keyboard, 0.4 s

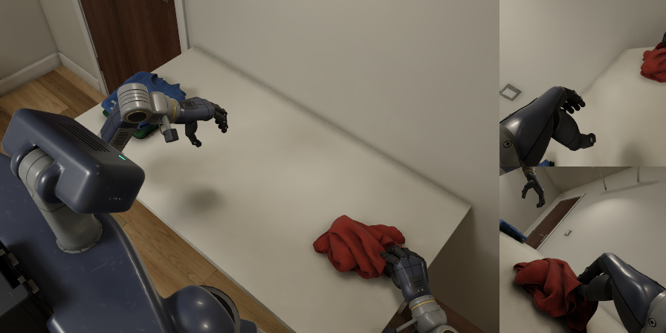R 350 1028 559, -21 55 81, -14 -84 53, 0, tips 16 39 126, 22 52 126, 5 52 126, -13 47 122, -27 49 109. L -99 835 800, 22 97 13, -83 26 -49, 58, tips 15 -11 124, 21 -83 125, 4 -83 125, -13 -83 122, -27 -86 109. Base. Camera 1897, 0 77 64, 100 0 0

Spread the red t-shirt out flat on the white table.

R> a3 r17 w1 k1 e1 L> a5 r2 w2 i1 e2 l2
